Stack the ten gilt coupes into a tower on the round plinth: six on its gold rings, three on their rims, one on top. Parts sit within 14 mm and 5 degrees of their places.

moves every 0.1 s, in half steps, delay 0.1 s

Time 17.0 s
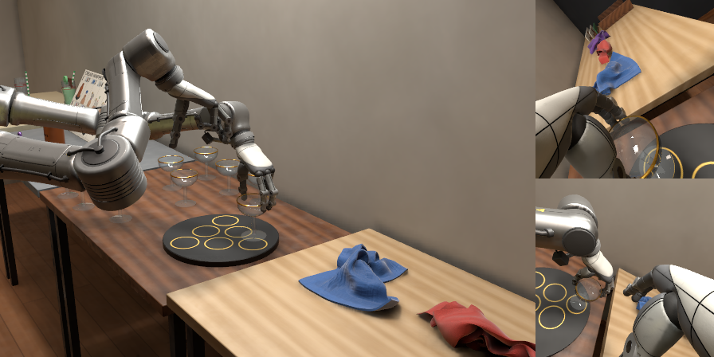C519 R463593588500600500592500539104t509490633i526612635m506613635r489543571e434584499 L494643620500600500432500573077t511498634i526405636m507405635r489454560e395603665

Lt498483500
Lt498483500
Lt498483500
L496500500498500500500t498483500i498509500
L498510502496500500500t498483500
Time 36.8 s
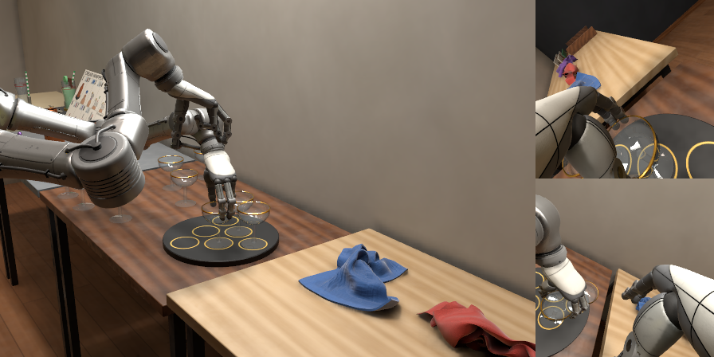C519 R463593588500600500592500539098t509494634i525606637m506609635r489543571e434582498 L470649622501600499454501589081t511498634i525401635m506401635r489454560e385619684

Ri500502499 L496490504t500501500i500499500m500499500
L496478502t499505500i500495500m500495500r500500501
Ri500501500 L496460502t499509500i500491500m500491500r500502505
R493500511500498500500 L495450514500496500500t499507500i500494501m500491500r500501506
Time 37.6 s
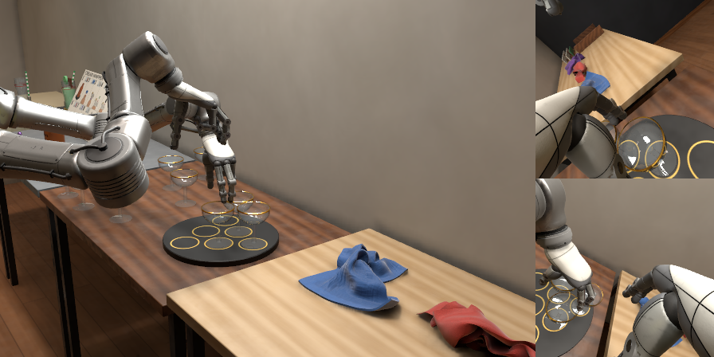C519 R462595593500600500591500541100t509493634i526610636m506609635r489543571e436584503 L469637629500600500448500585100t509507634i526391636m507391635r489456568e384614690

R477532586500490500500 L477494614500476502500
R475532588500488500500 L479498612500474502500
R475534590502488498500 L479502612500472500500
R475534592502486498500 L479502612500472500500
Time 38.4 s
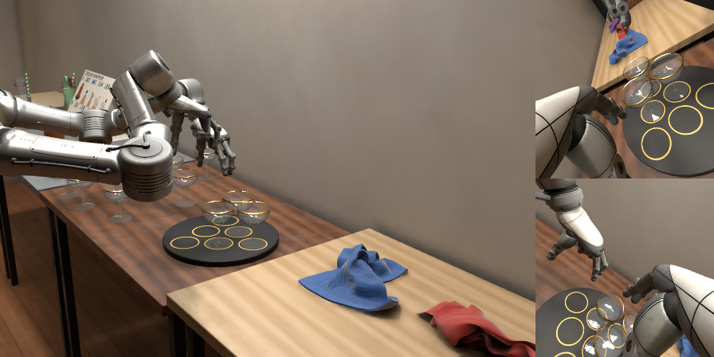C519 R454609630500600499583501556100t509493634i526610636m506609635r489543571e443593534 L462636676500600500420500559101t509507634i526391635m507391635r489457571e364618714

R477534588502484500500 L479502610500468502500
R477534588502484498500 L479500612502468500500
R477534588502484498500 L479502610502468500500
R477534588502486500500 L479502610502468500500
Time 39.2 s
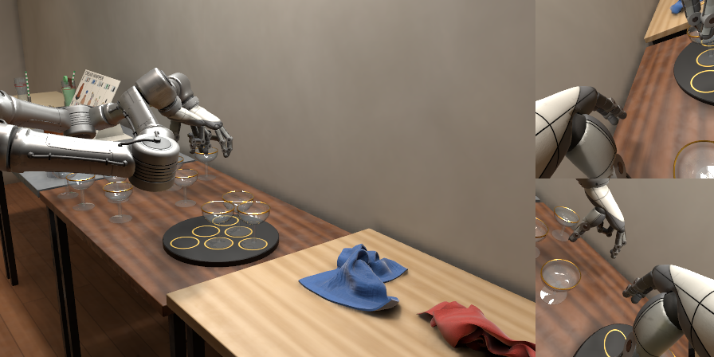C519 R445625668500600499569501573100t509493634i526610636m506609635r489543571e440599565 L454638723500600499402500519101t509507634i526391635m507391635r489457571e347617728

R479534586502486500500 L481500610502472500500
R479536586504486500500 L481502608500474500500
R479536586504488498500 L481502610502474500500
R478534582502488498500 L481504608502474500500
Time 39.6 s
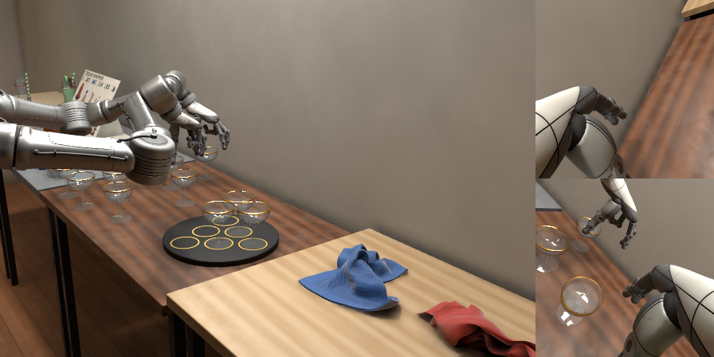C519 R440632687500600499561501579100t509493634i526610636m506609635r489543571e434601580 L450639747500600499400500498101t509507634i526391635m507391635r489457571e343614731

R480534576502490500500e461504565 L480506604502476500500
R485534563502492500500e464502555 L481510588502480500500
R490530547504494500500 L487514565502486500500
R494522527504496500500 L493510539502492500500
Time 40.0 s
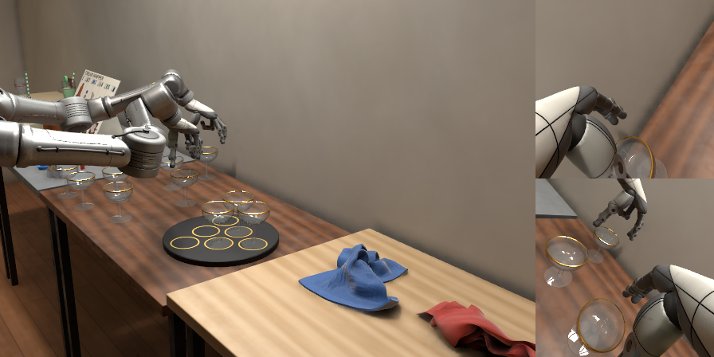C519 R436640703500600499555501584100t509493634i526610636m506609635r489543571e427602594 L447641769500600499402500481101t509507634i526391635m507391635r489457571e343611732

R499510508 L497504514
hold
hold
hold
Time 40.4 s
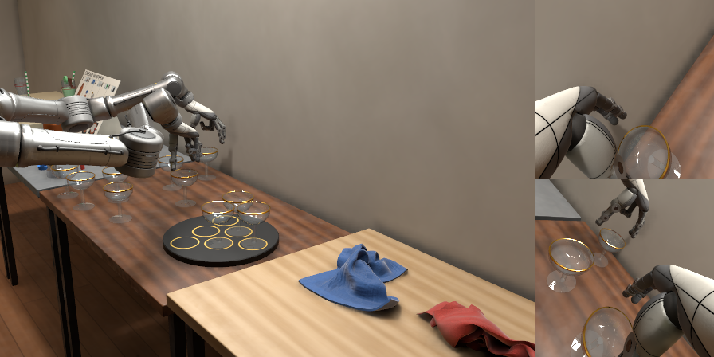C519 R436643707500600500553500585100t509493634i526610636m506609635r489543571e424603596 L446643774500600499402500478101t509507634i526391635m507391635r489457571e344610732

hold
hold
L499496492
hold
hold
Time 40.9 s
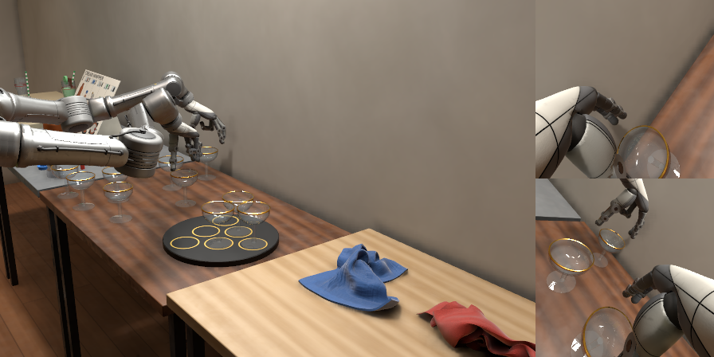C519 R436643707500600500553500585100t509493634i526610636m506609635r489543571e424603596 L446643774500600500402500478101t509507634i526391635m507391635r489457571e344610732

hold
R500512496
R502528496
R500538496
R498538496m500498500
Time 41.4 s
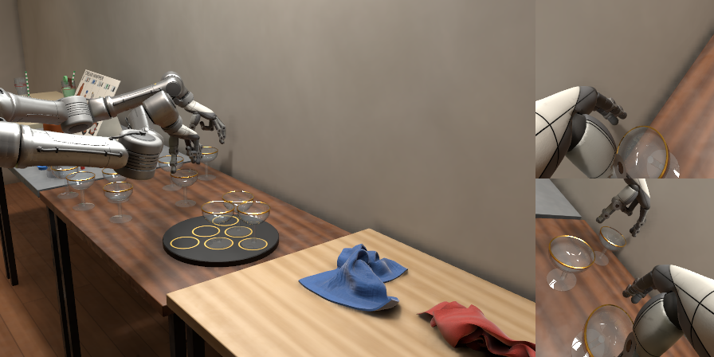C519 R436646707500600500553500585100t509493634i526610636m506609635r489543571e424605596 L446643774500600500402500478101t509507634i526391635m507391635r489457571e344610732

R498530496500500500500t501504500i500497500m500495500
R500516496t501507500i500493500m500492500
R500506498t502510500i500491500m500490500
Rt502509499i500491499m500489500
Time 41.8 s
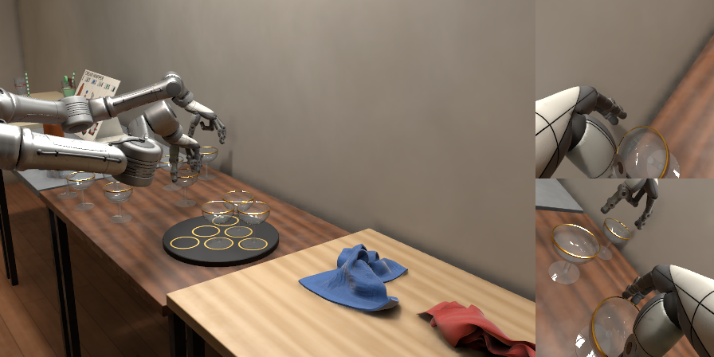C519 R436652707500600500553500585091t510498634i525605636m506604635r489543571e423609596 L446643774500600500402500478101t509507634i526391635m507391635r489457571e344610732

Rt500497500i500490500m500495500
R498498496t500502500i500502500m500499500
Rt500512501i500502501m500498500r500500498
Rt501520501i500497501m500495500r500500497
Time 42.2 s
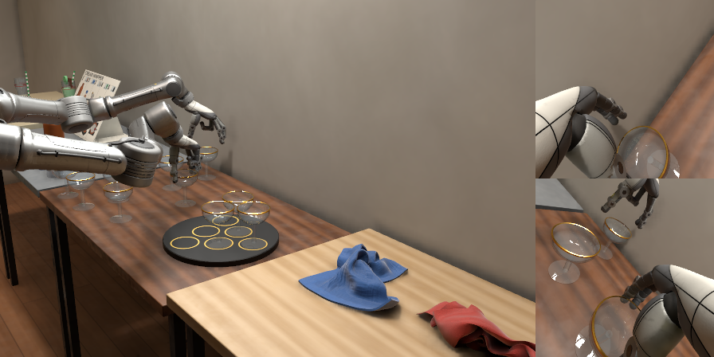C519 R436653707500600500553500585082t510499634i526597636m506597635r489543571e423609596 L446643774500600499402500478101t509507634i526391635m507391635r489457571e344610732

Rt501518500i499494500m500491499r500500497
R500496498t500515500i499492500m500489499r500500497
R500484494t500515500r500500497
R501468488t500515500r500500497
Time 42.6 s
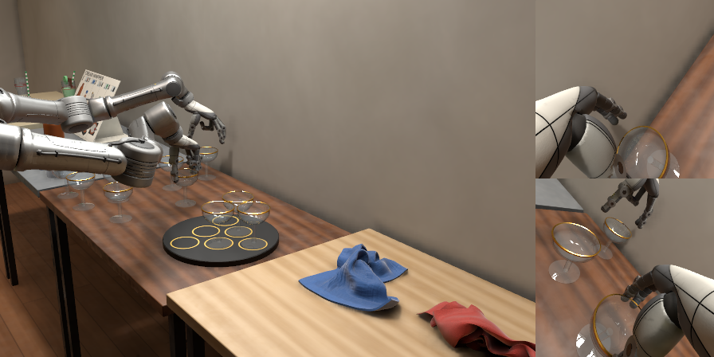C519 R436653707500600500553500585078t511505634i525599636m506598635r489543567e423609596 L446643774500600500402500478101t509507634i526391635m507391635r489457571e344610732

R509452467t500516500r500501497
R517444442t500516500r500501497e537478457
R530450417t500515500r500501497e547482432
R534464403t500515500e546494420
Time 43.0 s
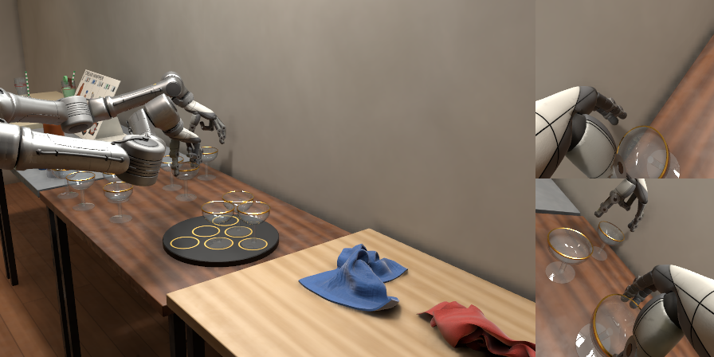C519 R438645701500600500553500585078t511505634i525599636m506598635r489544563e428606590 L446643774500600499402500478101t509507634i526391635m507391635r489457571e344610732

R538476397t500515500r500501498e541502410
R538486395t500516500e537502409
R538490393t499516500r500502499
R538494393t499516500
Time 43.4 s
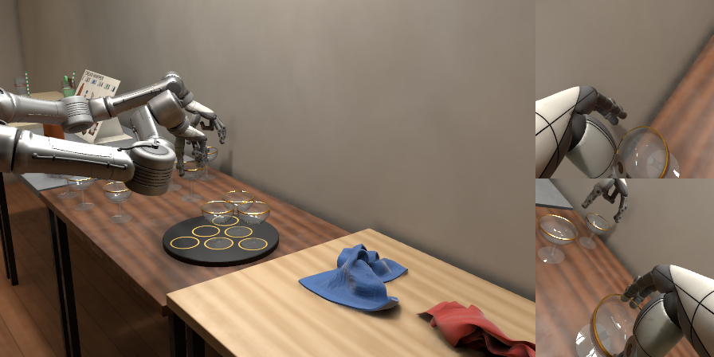C519 R445640681501600501553499585078t511504634i525599636m506598635r489545561e437606571 L446643774500600499402500478101t509507634i526391635m507391635r489457571e344610732

R538496393t499516500
R538498393t499516500
R538502397t499516500
R534506403t499516500
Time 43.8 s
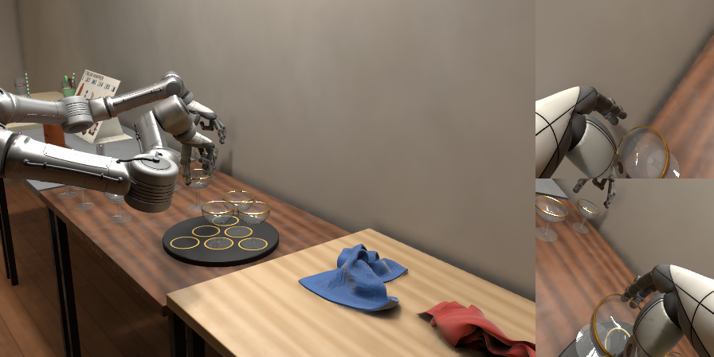C519 R453639660501600501553499585078t511504634i525599636m506598635r489547560e441607550 L446643774500600499402500478101t509507634i526391635m507391635r489457571e344610732

R526510422t499516500e500498430
R518514446498500500500t499516500
R508510471t499516500
Rt499516500
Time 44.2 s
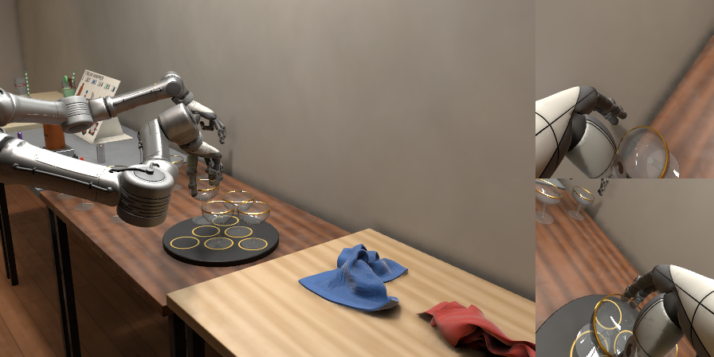C519 R459642644500600500553499585078t511504634i525599636m506598635r489547560e441608534 L446643773500600500402500478101t509507634i526391635m507391635r489457571e344610732

Rt499516500
R500498498t499516500i500493501
R500500498t499516500 L500500496
R500508496t499516500 L500512496
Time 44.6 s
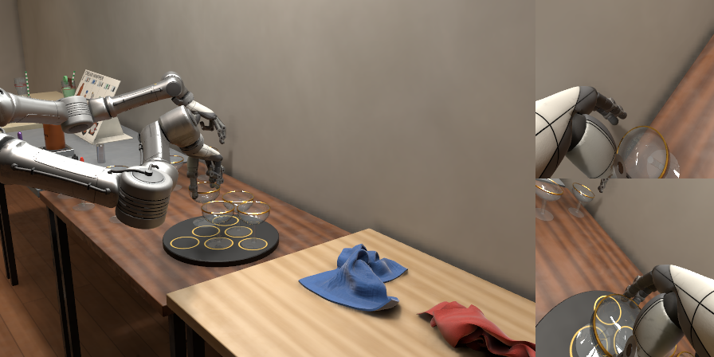C519 R459642643500600500553500585078t511504634i526599636m506598635r489547560e440608533 L446643774500600499402500478101t509507634i526391635m507391635r489457571e344610732

R500518494500500498500t499516500 L498524496
R498524494t498516500 L498534496
R498520496502500498500t498516500 L500536496t500499500i500502500m500502500
R498512498t498516500 L498530496t501495500i500505500m500505500
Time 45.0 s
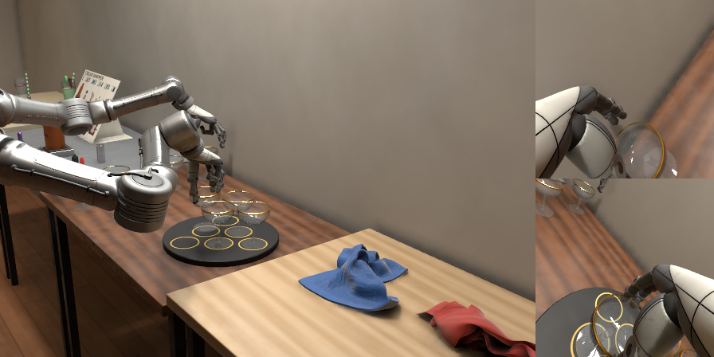C519 R459646642501600500553500585078t511504634i526599636m506598635r489547560e440610533 L446648773500600499402500478101t509507634i526391635m507391635r489457571e344613731

R500508498t499512500i499495500m500492499 L498516496t501492500i500508500m500508500
R500504498t500504500i500498500m500497500 L498504498t502491500i500509500m500510500
Rt500499500i500501500m500501500 Lt502490500i500510500m500511500
R498500496 Lt499500500i500499500m501500500
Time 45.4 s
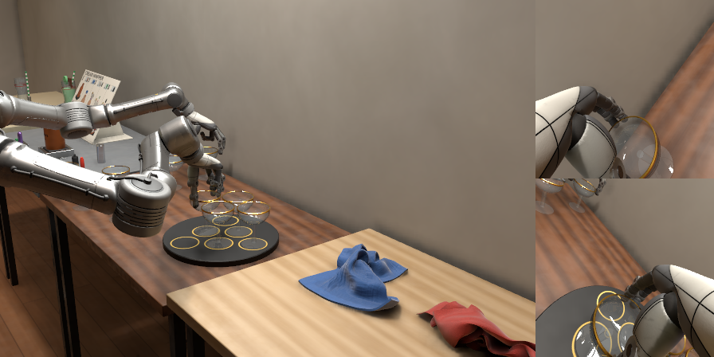C519 R459648642502600500553499585079t511504634i526599636m506598635r489547560e439612532 L446653773500600500402500478084t510499634i525400636m507399635r489457571e344615731

R498498496i500501500m500501500 Lt500494501i500501501m501500500r500500499
R498492496t500500501i500501500m500501500 Lt500486501i499504501m500503500r500500497
R498484496t500498500i500503500m500503500 Lt500483501i499508501m499507500
R498470496t499493500i500507500m500509500r500499503 Lt500485500m499508499r500500497
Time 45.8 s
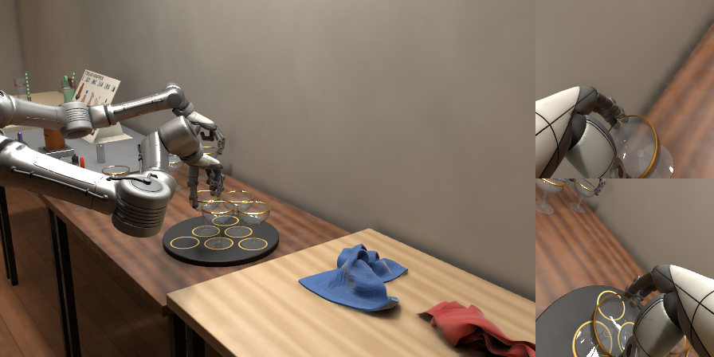C519 R459648642501600500553499585082t511502634i526601636m506600635r489547560e439612532 L446653774500600500402500478081t511497634i526400636m507401635r489457570e344615731

R500456494t499491500i500509500m500510500r500497506 L498494496t500485500i500510500m500509499r500500497
R506448471500500502500i500505500m500506500r500497507 L500484494t500485500r500500497
R514446445r500498507 L501468486t500484500r500500497
R518448422498500502500 L507450463502502500500t500484500m500507500r500499497
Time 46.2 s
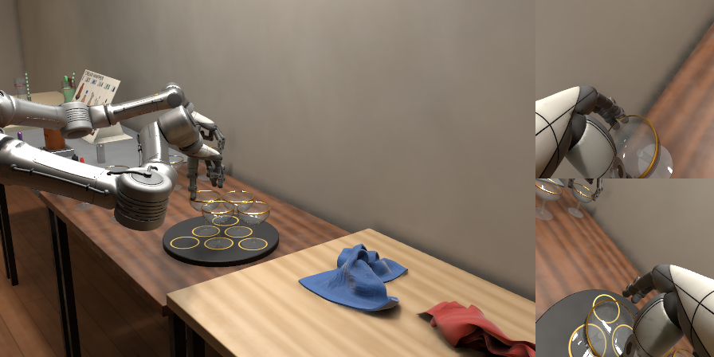C519 R460641640501600500553499585100t509494634i526610636m507610635r489544566e440607530 L446652773500600499402500478079t511497634i526401636m507402635r489457566e344615731

R519452412i499499500r500500503 L511442439502504500500t500484500i499508501r500499497
R523454408e490456423 L517452416500506500500t499484500r500499497
R523454408 L520466402500506500500t499484500r500499498
R523454406 L524480394498506500500t499485500
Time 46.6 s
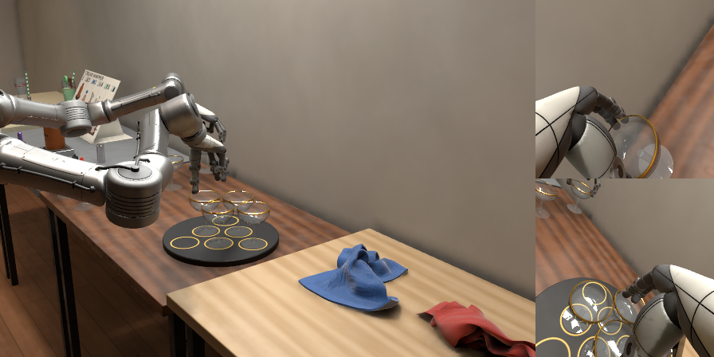C519 R464631623501600500553500585100t509493634i525609636m507610636r489543571e439599515 L449643763500600500402500480079t511496634i526401636m507402635r489456562e343614731

R523458406 L525486392498506500500t499485500i499509500r500498499e519512484
R523456406 L525492392500508500500t499485500
R523456406 L523494392500510500500t499484500
R523458406 L523496390498510500500t499484500
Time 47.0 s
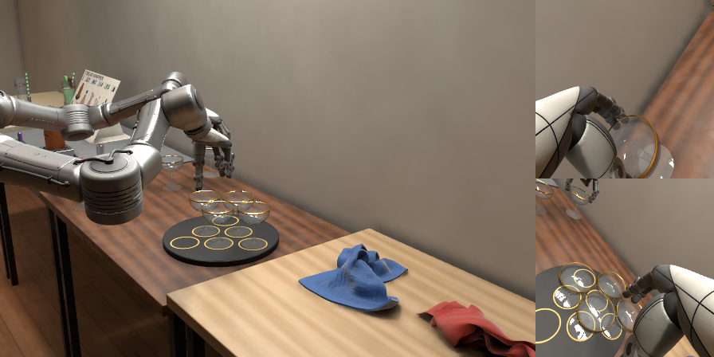C519 R468622604500600500553500585101t509493634i525609636m507610636r489544571e433591498 L454640741500600501401500485079t511496634i526401636m507402635r489454560e346617729

R523460408 L523496392498508500500t499484500
R521464412 L523496392500508500500t499484500
R519468416 L524494394500508500500t499484500
R517478430 L524496394498508500500t499484500
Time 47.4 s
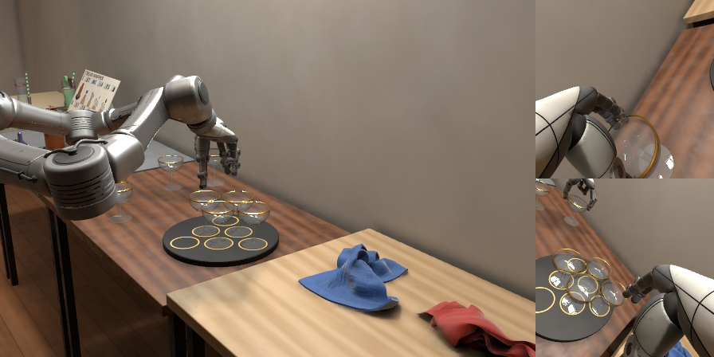C519 R473614585500600500553500585101t509493634i525609636m507610636r489544571e425583484 L459640718500600500400500491079t511496634i526401636m507402635r489453560e351621723

R512488449 L524496394498508500500t499484500
R504496474 L524498394500510500500t499484500
R499498492 L524496394500510500500t499484500
R498498500500500500500 L522498394498508500500t499484500
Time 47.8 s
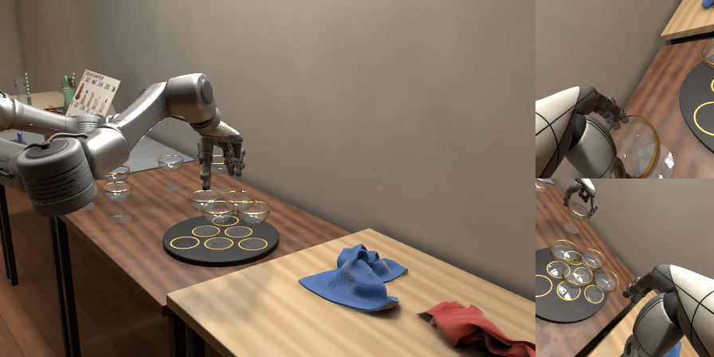C519 R476611574500600500553500585101t509493634i525609636m507610635r489544571e419579477 L464639696500600500400500497079t511496634i526401636m507402635r489453560e360623716

L522498396498506498500t499484500
L522502398500506498500t498484500
L518506404500506500500t498484500
L514510425500504500500t498484500
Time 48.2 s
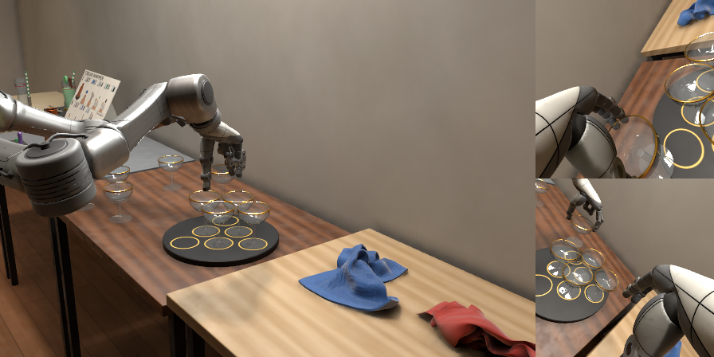C519 R476611573500600500553500585101t509493634i525609636m507610636r489544571e419579477 L469640674500600500400500502079t511496634i526401636m507402635r489453560e369624706

L508516449t498484500e518504474
L504510476t498484500
L500502494t498484500
Lt498484500
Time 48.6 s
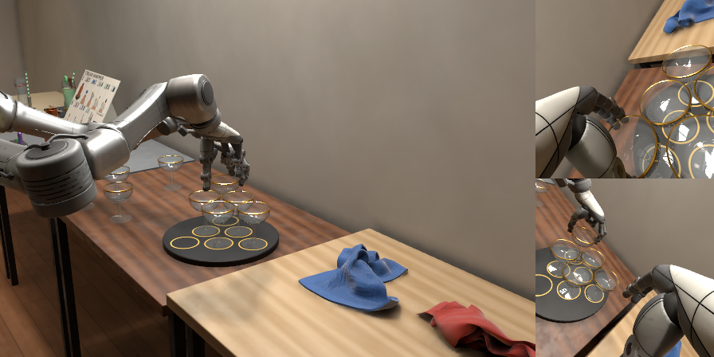C519 R476611573500600500553500585101t509493634i525609636m507610636r489544571e419579477 L472643662499600500400499504079t511496634i526401636m507402635r489453560e373625700

Lt498484500
Lt498484500
Lt498484500
R496498502 L496498502t498484500
R494498504 L496498504t498484500
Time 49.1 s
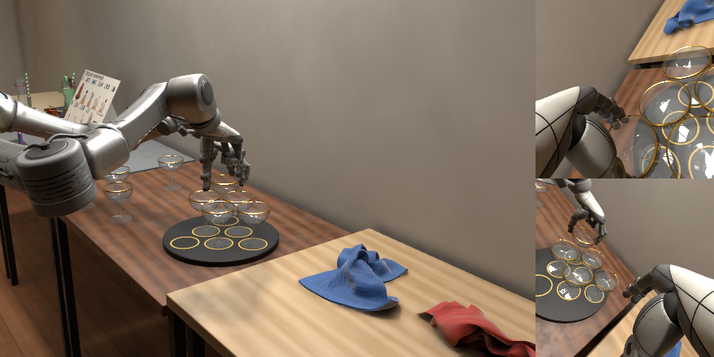C519 R476611574500600500553500585101t509493634i525609636m507610635r489544571e419579477 L472643662500600500400500504079t511496634i526401636m507402635r489453560e373625700

L496496504t498484500
Lt498484500
Lt498485500
Lt498485500
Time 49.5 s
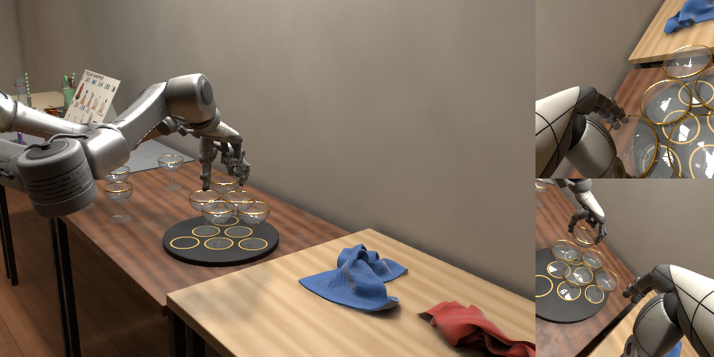C519 R476611574500600500553500585101t509493634i525609636m507610636r489544571e420579477 L472643662500600500400500504079t511496634i526401636m507402635r489453560e373625700

L496504502t497484500
L496514502t497484500
L496520504t497484500
L496522502t497485500
R491500507 L496518500t497485500
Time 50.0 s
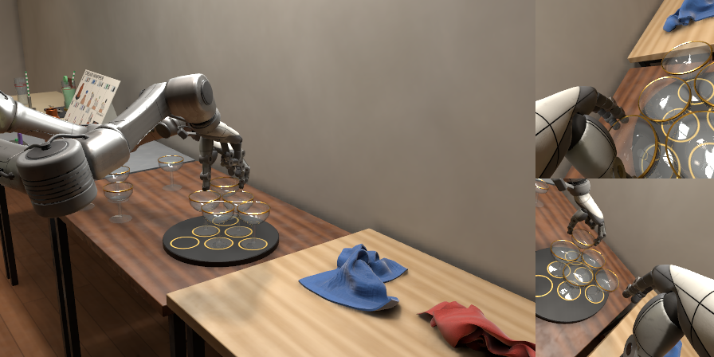C519 R476611574500600500553500585101t509493634i525609636m507610635r489544571e420579477 L471645663500600500400500504079t511496634i526401636m507402635r489453560e372626700

R481502520 L496510500t497484500
R469506535500498500500 L498504500t498492500i500504500m500504500
R458510548500496500500 L498502502t500501500i500500501m500501500
R450514556500496500500 Li500499500m500499500
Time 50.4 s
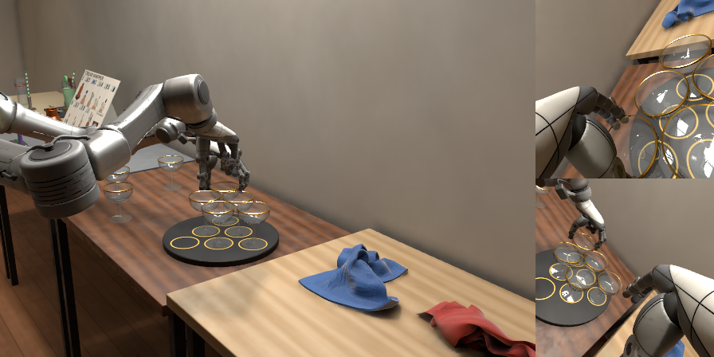C519 R473612578500600500553500585101t509493634i525609636m507610635r489544571e421580479 L471649663500600500400500504079t511497634i526401636m507402635r489453560e371628700

R445516561500496500500 L496500500
R441518565500496500500e529520540 L496496500t500500501i500499500m500499500
R441516567500496500500 L496490500t500501500i500499500m500498500
R441516567500494500500 L496476500t499504500i500495500m500495500
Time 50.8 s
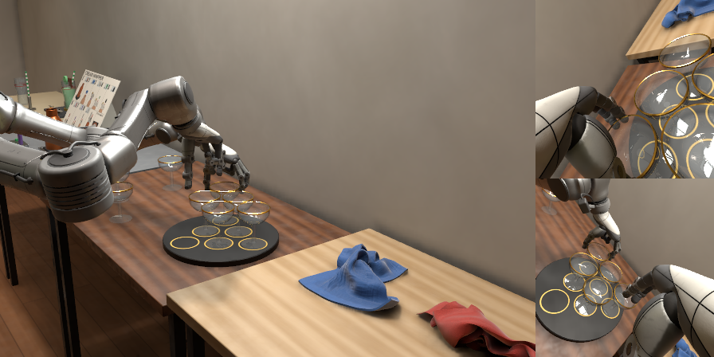C519 R462616590500600500551500586101t509493634i525609636m507610636r489544571e426584485 L471649663500600500400500504083t510499634i526400636m507400635r489453560e371628700

R439518567500494500500 L496462500t499508499i500493500m500491500r500502505
R439516567502494500500 L487450509500502500500i500493500r500503507
R439518567502494500500 L468450523500504500500r500503507
R439518567500494500500 L443458539500506500500r500501506
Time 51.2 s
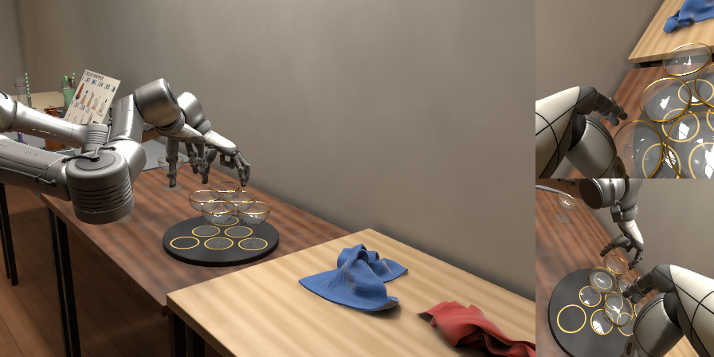C519 R451620604500600500547500588101t509493634i525609636m507610636r489544571e432589495 L470642663500600500400500504098t509506634i526392636m507392636r489455565e372625701

R439518569500494500500 L420472553500508500500
R439516569500494500500 L407484562500510500500
R439516567500494500500 L403492564498510502500r500500501
R441518565500494500500 L401498562498512502500
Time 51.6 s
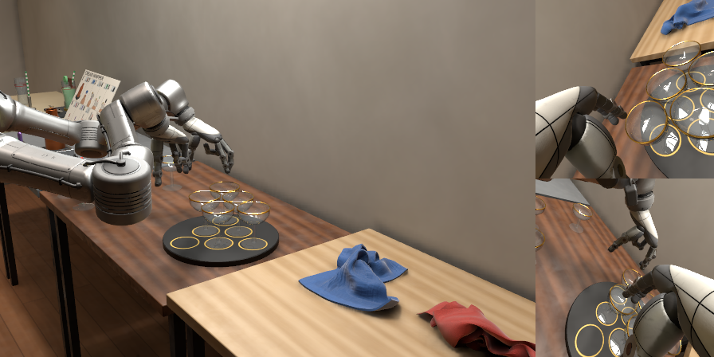C519 R439624618500600500544500590101t509493634i525609636m507610636r489544571e438595509 L456636673501600500400501509100t509507634i526391636m507391635r489457571e361626712

R441518565500494500500 L400502558500512502500
R441518567500494500500 L400504556500512502500
R441518567500494500500 L398504556500512502500
R441518565502494500500 L398504554500512502500
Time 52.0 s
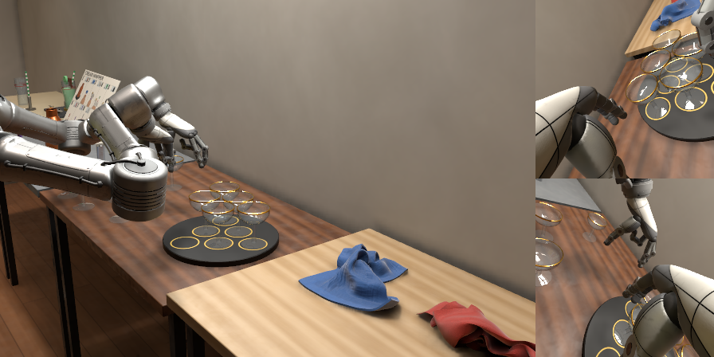C519 R427628632500600499540501592101t509493634i525609636m507610635r489544571e441600526 L437636685501600500402501517100t509507634i526391636m507391635r489457571e343629724

R441516565502496500500 L396504552500512502500
R441518565502496500500 L398504550498512502500
R441518565500494500500e493516585 L396504548498514502500
R443518563500494500500e490510581 L395502546500514502500
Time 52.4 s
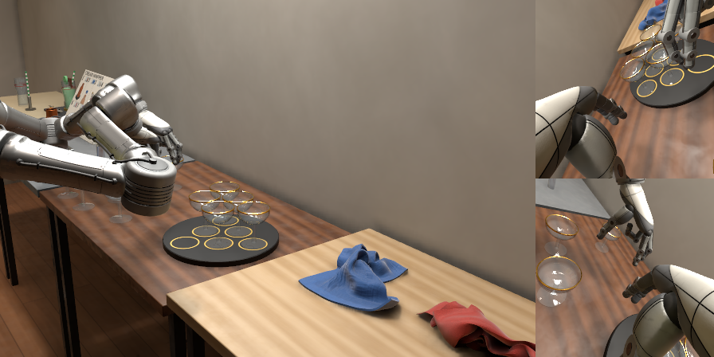C519 R415632646500600500537500593101t509493634i525609636m507610635r489544571e441605544 L416637697501600500403501526100t509507634i526391636m507391635r489457571e320628733

R443518563502494500500 L395502544500512502500
R443520563502496500500 L395502540500512502500
R445520561502496500500 L393504541500512502500
R446520558500496500500 L391504539500512502500e381478491
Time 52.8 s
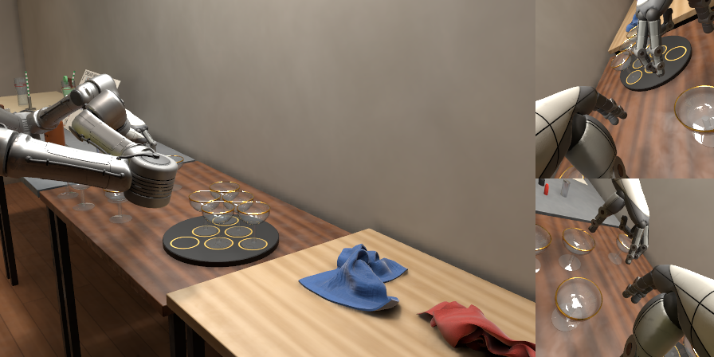C519 R404636660500600500533500594101t509493634i525609636m507610635r489544571e439608561 L395638706501600500406501534100t509507634i526391636m507391635r489457571e294624737

R450522552500496500500 L391504537498512502500e386482481
R457522544502496500500 L393504537498512502500e392486475
R468520533 L392502535500512502500e397494466
R481516520 L390504533500512502500e404500459
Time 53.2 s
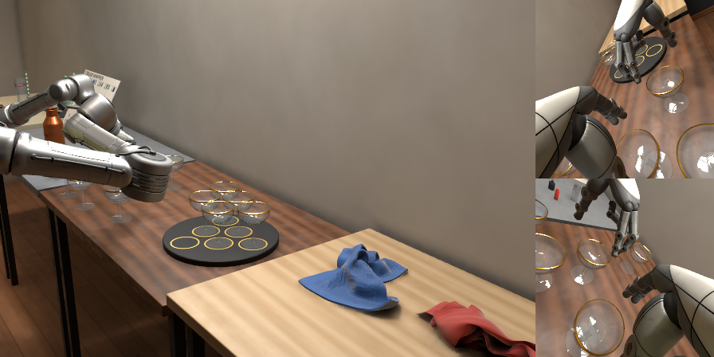C519 R394641672500600499530501595101t509493634i525609636m507610635r489544571e434611575 L373639715501600500409501542100t509507634i526391636m507391635r489457571e270620734

R491506507 L390504531500512502500e412508453
L392508529500510504500
L394508527500508504500
L407512521500508504500
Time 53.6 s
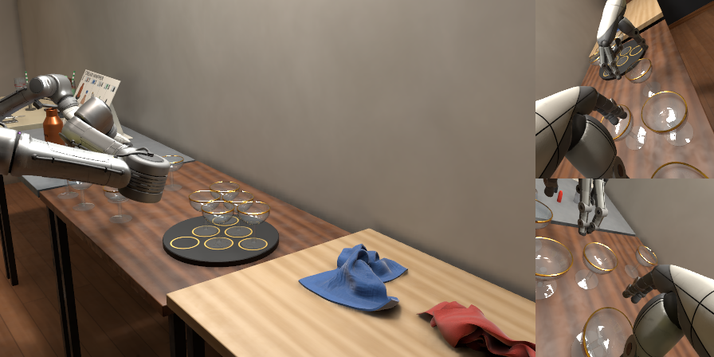C519 R391643675500600500530500595101t509493634i525609636m507610636r489544571e432612578 L351640722501600500413501550100t509507634i526391636m507391635r489457571e250622724

R500498498 L429516516500506502500
L455514510500504502500
hold
hold
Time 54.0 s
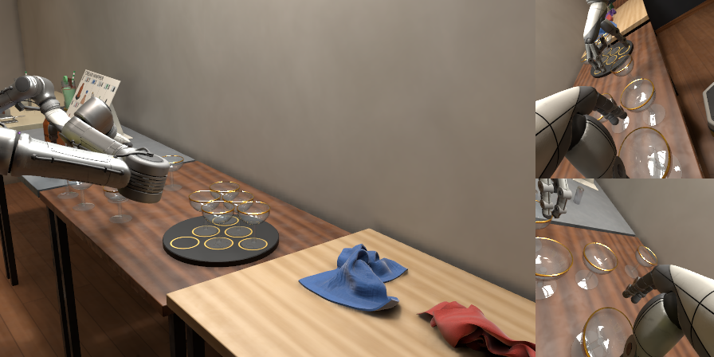C519 R391643675500600500530500595101t509493634i525609636m507610635r489544571e432612577 L336643725501600500415501553100t509507634i526391636m507391635r489457571e240625716

hold
hold
hold
R500498496 L500500494
hold
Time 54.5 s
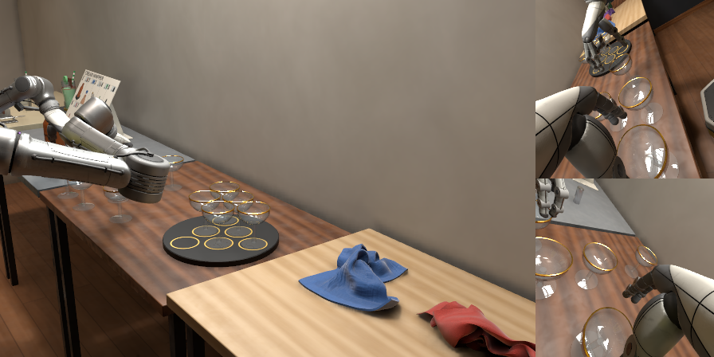C519 R391643675500600500530500595101t509493634i525609636m507610636r489544571e432612577 L335643726500600500415500553100t509507634i526391636m507391635r489457571e239625716

R500498496
hold
hold
R500512496
R500528494
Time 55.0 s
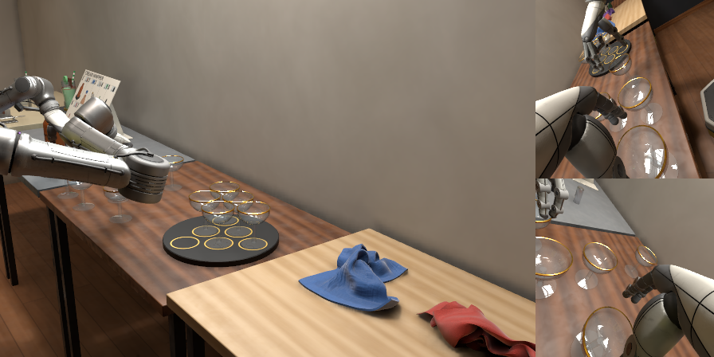C519 R391643674500600500530500595101t509493634i525609636m507610636r489544571e432612577 L335643725500600500415500553100t509507634i526391636m507391635r489457571e239625715

R500538494
R500538496t500502500i500499500m500499500
R500530498t501506500i500496500m500495500
R498520498t501509500i500493500m500492500
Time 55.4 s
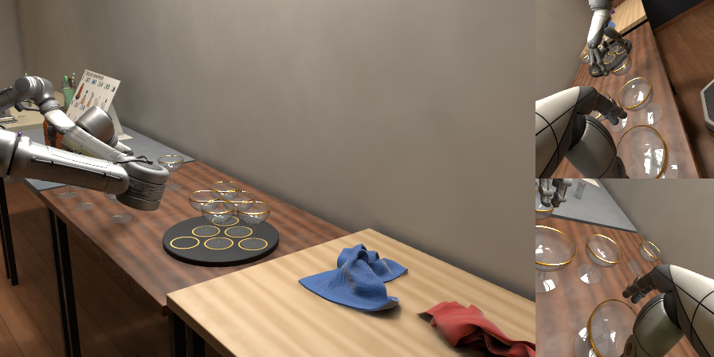C519 R391650674500600500530500595100t509493634i525608636m507610635r489544571e431617575 L335643725500600500415500553100t509507634i526391636m507391635r489457571e239625715

Rt502510500i500491500m500490500
Rt502510500i500490500m500490500
R500498498t500502500i500499500m500499500
Rt500507501m500499500r500500499
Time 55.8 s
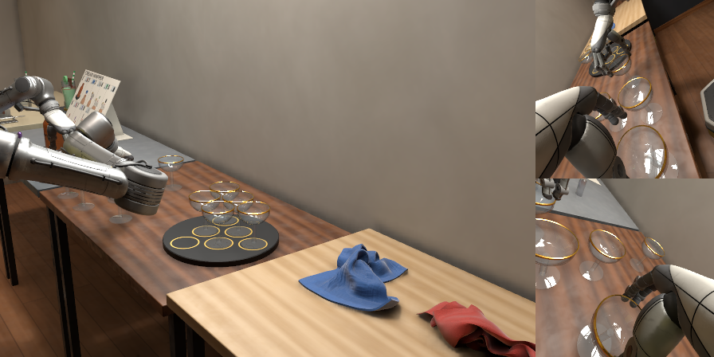C519 R391653674500600500530500595080t511503634i525599636m506599636r489544571e431619575 L335643725500600500415500553100t509507634i526391636m507391635r489457571e239625715

Rt500515501i500498501m500497500r500500497
Rt501519500i500493501m500493500
Rt500516500r500500497
R500496498t500516499i499490500m500490499r500500497
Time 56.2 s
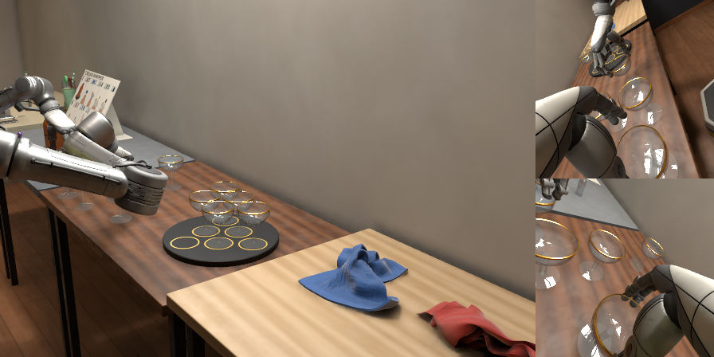C519 R391653674500600500530500595079t511506634i526601636m507600636r489544568e431619575 L335643725500600500415500553100t509507634i526391636m507391635r489457571e239625715

R500482498t500516499r500500497
R500462496500498500500t500516499m500491499r500501497
R502432494500492500500t500517500i499492501r500501497
R509412485500488500500t500517500r500501497e524434498
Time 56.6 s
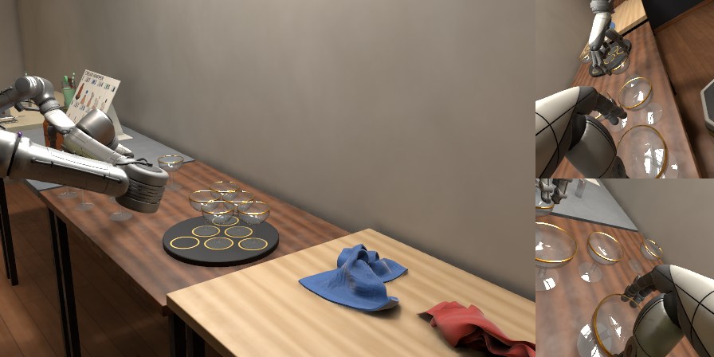C519 R392649674500600500530500596078t511505634i526599636m507599635r489544565e431617575 L335643725500600500415500553100t509507634i526391636m507391635r489457571e239625715

R532412467500484500500t500517500r500501497
R554426450500480500500t500517500
R571446432500476500500t500517500r500501499
R580462423500474500500t500517500r500501499
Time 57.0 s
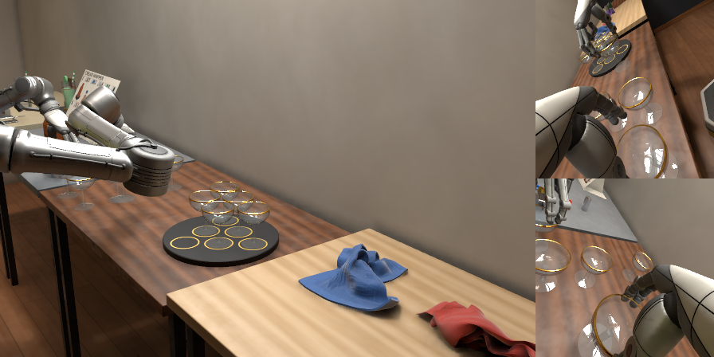C519 R397633668500600500519500598078t511505634i526600636m507599635r489545561e438605569 L335643725500600500415500553100t509507634i526391636m507391635r489457571e239625715

R584470419500472500500t500517500
R586470419500472500500t500517499
R586472419500472500500t500517499
R586472421498472500500t500517500
